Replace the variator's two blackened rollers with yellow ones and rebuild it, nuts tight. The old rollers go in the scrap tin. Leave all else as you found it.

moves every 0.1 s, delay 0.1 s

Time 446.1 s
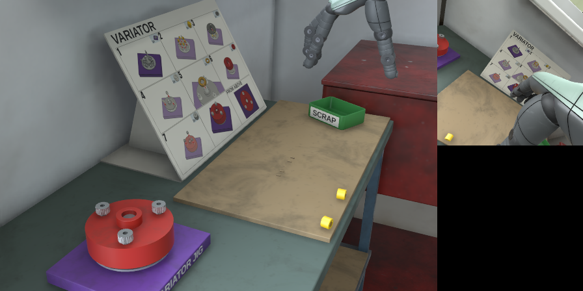C526 R555564463500600500412500548115t519487648i527625649m505626650r484626645e588549378

hold
R500503500
R500510500e500509500
R500516500e500518501
R500518500e500520501
R500513500e500515501
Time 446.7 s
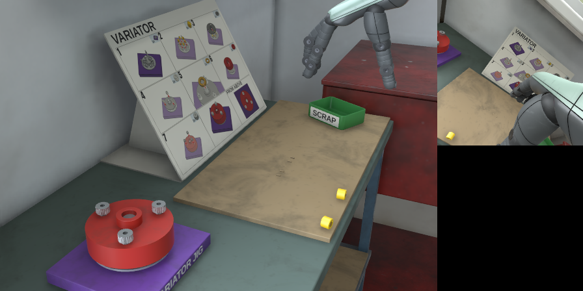C526 R556569463500600500412500548115t519487648i527625649m505626650r484626645e588553378

R500506500
hold
hold
hold
hold
hold
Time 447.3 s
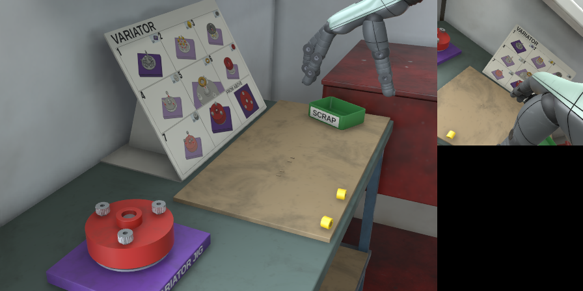C526 R555572463500600500412500548115t519487648i527625649m505626650r484626645e588557378

Rr500498500
Ri502500500m501500500r500477500
Ri503500500m502500500r501439484
Rm503500500r502427449
Rr502450438
Rr502482452
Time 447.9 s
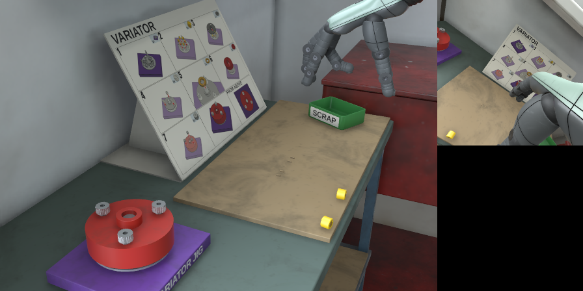C526 R555572463500600500412500548115t519487648i530625649m508626650r485554613e588557378

Rr501498484
Rr501500494
R498500499t500502501i500496501m500498500
R491501492500498500500t500505501i500492501m500495500
R483503485500496500500t500508501i500490501m500492500
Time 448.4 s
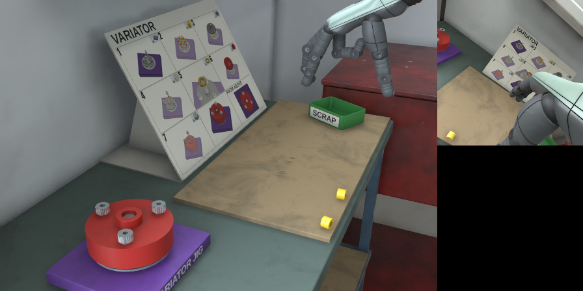C526 R555572462500600500412500548115t519488648i530623650m508625650r487548580e587557378

R476504479500494500500t500510501i501490500m500490500
R471504475500493500500t500510501i501490500m500489500
R470505475500493500500t500507500i500490499m500489500
R471505475500493500500t500505499i500490500m500489500
R471505475500493500500t500503498i500490500m500489500
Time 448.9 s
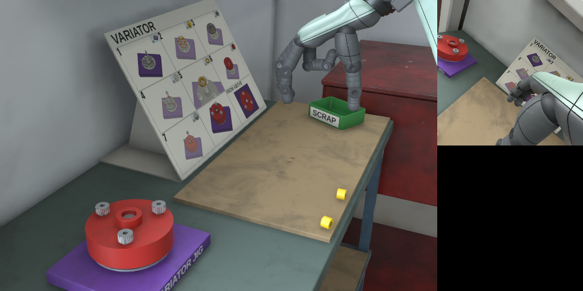C526 R540574450500600500407500537086t520502650i531606650m508609650r487548580e583560371

R471505475499493501500t500506499i500489500m500489500
R470504475499492501500t500508500i500489500m500489500
R470504475500492501500t500510500i500489500m500489500
R471505475500493500500t500511500i500489500m500489500
R471505475499493500500t500511500i500493500m500489500
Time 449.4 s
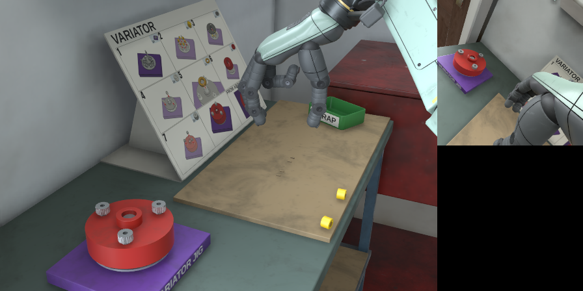C526 R524577436500600501403500523059t520512649i531589650m508592650r487548580e579562364

R471505475499493501500t500511500i500495500m500495500
R470505474500493501500t500511500i500496500m500495500
R470504474500493501500t500511500m500497500
R471504475500493501500t500504499i500496499m500496499r500500499
R471505476500493500500t501517496i499490498m500489497r500500497
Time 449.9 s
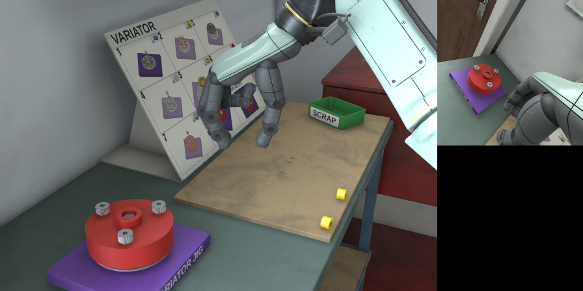C526 R507579422500600500400500510034t520528649i531581650m508582650r487548580e575563359

R471505476499493500500t500501500i500501500m500499500r499500500
R471504475499493501500t500502500i500501500m500499500r500500501
R470504475500493501500t499495502i501506501m500505502
R470505475500493501500
R471504475500493501500
